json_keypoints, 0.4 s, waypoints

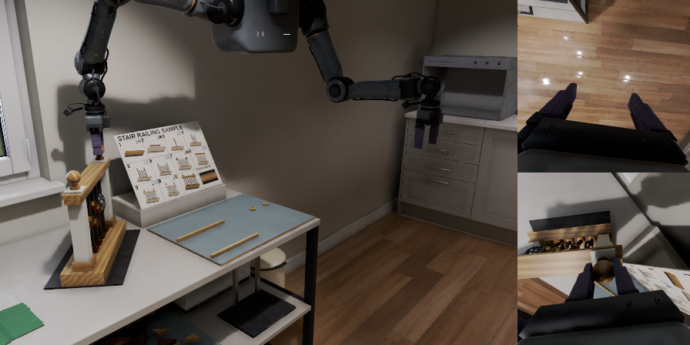R -141 -606 324, 0 0 -100, -86 51 0, 36. L 550 331 326, 0 0 -100, 0 100 0, 94. Camera 1301 -1176 698, -71 64 -30, 67 74 0
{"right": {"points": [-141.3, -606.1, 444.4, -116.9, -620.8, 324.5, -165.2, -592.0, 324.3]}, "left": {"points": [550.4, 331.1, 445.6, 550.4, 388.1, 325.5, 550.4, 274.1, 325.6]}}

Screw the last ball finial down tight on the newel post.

{"right": {"points": [-142.3, -606.4, 444.4, -137.3, -629.2, 324.4, -145.1, -583.7, 324.3]}, "left": {"points": [550.4, 331.3, 445.7, 550.4, 388.3, 325.7, 550.4, 274.3, 325.7]}}
